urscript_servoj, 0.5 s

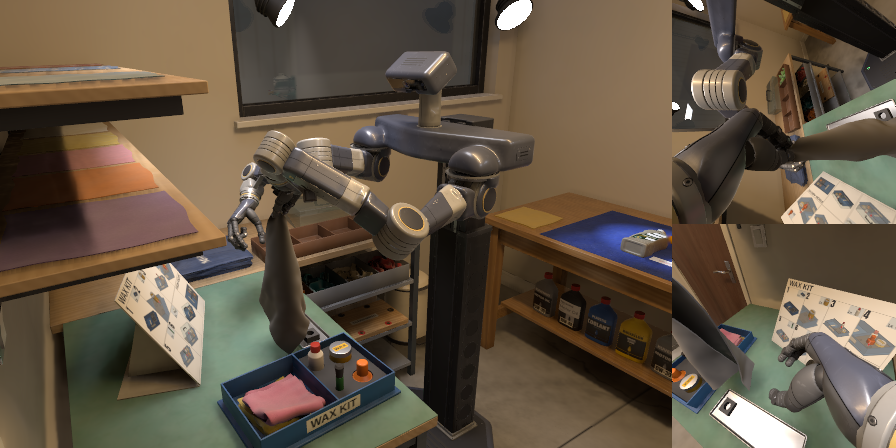R joints -20 105 107 97 -60 -102 -70, 503 -212 1052, -10 64 -76, 99 14 0, 44, tips 15 17 124, 24 76 126, 6 77 125, -10 41 66, -22 40 59. L joints 13 92 -52 55 119 -105 -110, 503 -17 1201, 22 -53 -82, 92 40 -1, 0, tips 16 -39 126, 23 -51 126, 7 -49 127, -10 -43 56, -22 -41 51. Torso joints 600. Base. Camera 955 988 1576, -49 -80 -35, -85 53 -3
servoj([-0.3421, 1.8278, 1.8757, 1.6985, -1.0441, -1.7763, -1.2291]) # right
rq_move(137) # right
set_thumb([0.015, 0.017, 0.124]) # right
set_index([0.024, 0.076, 0.126]) # right
set_middle([0.006, 0.077, 0.125]) # right
set_ring([-0.010, 0.041, 0.066]) # right
set_little([-0.022, 0.040, 0.059]) # right
servoj([0.2204, 1.6049, -0.9103, 0.9569, 2.0719, -1.8339, -1.9283]) # left
rq_move(255) # left
set_thumb([0.016, -0.039, 0.126]) # left
set_index([0.023, -0.051, 0.126]) # left
set_middle([0.007, -0.049, 0.127]) # left
set_ring([-0.010, -0.043, 0.056]) # left
set_little([-0.022, -0.041, 0.051]) # left
set_torso([0.600])
set_base([0.000, 0.000, 0.0000])

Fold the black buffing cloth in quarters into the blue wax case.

servoj([-0.3044, 1.8168, 1.8981, 1.6752, -1.0361, -1.7993, -1.2265]) # right
rq_move(149) # right
set_thumb([0.015, 0.020, 0.124]) # right
set_index([0.024, 0.075, 0.125]) # right
set_middle([0.006, 0.075, 0.125]) # right
set_ring([-0.010, 0.040, 0.066]) # right
set_little([-0.022, 0.039, 0.059]) # right
servoj([0.3097, 1.5788, -0.9253, 1.1345, 2.0293, -1.6619, -1.8346]) # left
set_thumb([0.017, -0.059, 0.119]) # left
set_index([0.021, -0.043, 0.123]) # left
set_middle([0.005, -0.039, 0.121]) # left
set_base([0.000, 0.000, 0.0002])
